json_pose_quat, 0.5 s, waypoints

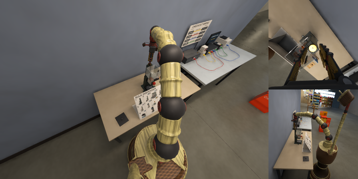R 745 -213 1132, 0 0 -100, 88 -47 0, 48. Base. Camera 51 168 1722, 55 -17 -82, -29 -96 0
{"arm": {"position": [0.745, -0.213, 1.132], "rotation": [0.000, -0.857, -0.516, -0.002], "gripper": 0.048}, "base": [0.000, 0.000, 0.000]}

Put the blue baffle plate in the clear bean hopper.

{"arm": {"position": [0.714, -0.277, 1.196], "rotation": [-0.004, -0.825, -0.566, -0.004], "gripper": 0.062}}
